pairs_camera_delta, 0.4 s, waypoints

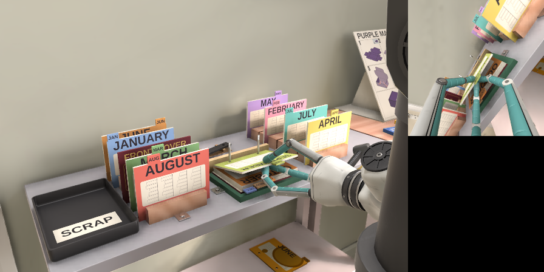R 132 59 728, -50 -11 86, 13 97 20, 0, tips 0 -8 199, 5 3 198, -4 3 199. Base. Camera 1144, -2 -94 -35

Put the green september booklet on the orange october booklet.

position x=+0 y=+0 z=+0 rotation rx=+0.7 ry=+0.1 rz=+0.0 grip=+7 thumb thumb_x=+0 thumb_y=-4 thumb_z=+0 index index_x=+3 index_y=+2 index_z=+0 middle middle_x=-3 middle_y=+2 middle_z=+0 | base forward=+0 left=+1 turn_left=+0.0
